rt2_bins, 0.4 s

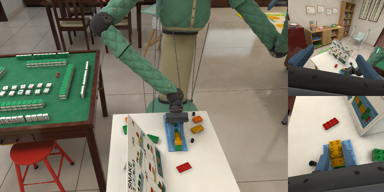R 865 -34 40, 76 10 -64, 13 -99 0, 31. L 658 346 603, 78 -61 -15, -63 -77 -11, 110. Camera 1581 -134 852, -78 -7 -62, -9 100 0

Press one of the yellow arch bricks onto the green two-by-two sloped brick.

0 128 128 121 128 130 128 255 127 128 128 128 128 128 0
